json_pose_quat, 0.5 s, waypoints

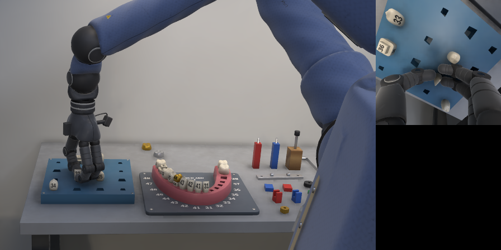R 742 -472 831, 1 -1 -100, -83 56 -1, 6, tips 0 -17 158, 15 8 159, -15 15 160. Base. Camera 94 777 1420, 27 -92 -30, -95 -31 7
{"arm": {"position": [0.742, -0.472, 0.831], "rotation": [0.004, -0.469, 0.883, -0.005], "gripper": 0.006, "thumb": [0.000, -0.017, 0.158], "index": [0.015, 0.008, 0.159], "middle": [-0.015, 0.015, 0.160]}, "base": [0.000, 0.000, 0.000]}

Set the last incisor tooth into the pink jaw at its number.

{"arm": {"position": [0.741, -0.472, 0.864], "rotation": [0.004, -0.468, 0.883, -0.001], "gripper": 0.000, "thumb": [0.000, -0.015, 0.157], "middle": [-0.015, 0.012, 0.159]}}
